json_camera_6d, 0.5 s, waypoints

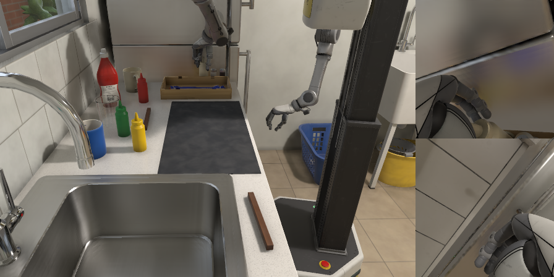R 345 -57 1666, -26 83 50, -95 -31 2, 15, tips 16 35 135, 25 66 135, 7 66 135, -11 66 131. L -19 -339 1481, 0 88 48, 59 39 -71, 52, tips 13 -16 134, 26 -84 136, 7 -84 135, -11 -43 71. Base. Camera 1400, 0 -88 -47
{"right": {"position": [0.345, -0.057, 1.666], "rotation": [-0.175, 0.468, -0.866, -0.950, -0.312, 0.023], "gripper": 0.015, "thumb": [0.016, 0.035, 0.135], "index": [0.025, 0.066, 0.135], "middle": [0.007, 0.066, 0.135], "ring": [-0.011, 0.066, 0.131]}, "left": {"position": [-0.019, -0.339, 1.481], "rotation": [0.806, -0.282, 0.521, 0.593, 0.386, -0.707], "gripper": 0.052, "thumb": [0.013, -0.016, 0.134], "index": [0.026, -0.084, 0.136], "middle": [0.007, -0.084, 0.135], "ring": [-0.011, -0.043, 0.071]}, "base": [0.000, 0.000, 0.000]}

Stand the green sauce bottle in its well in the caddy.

{"right": {"position": [0.346, -0.057, 1.667], "rotation": [-0.184, 0.469, -0.864, -0.949, -0.312, 0.033], "gripper": 0.015, "thumb": [0.016, 0.035, 0.134], "index": [0.025, 0.066, 0.135], "middle": [0.006, 0.066, 0.135], "ring": [-0.011, 0.065, 0.131]}, "left": {"position": [-0.043, -0.374, 1.402], "rotation": [0.807, -0.281, 0.519, 0.590, 0.386, -0.709], "gripper": 0.053, "thumb": [0.013, -0.015, 0.134], "index": [0.025, -0.085, 0.136], "middle": [0.007, -0.085, 0.135], "ring": [-0.011, -0.043, 0.072]}, "base": [0.000, 0.000, 0.000]}
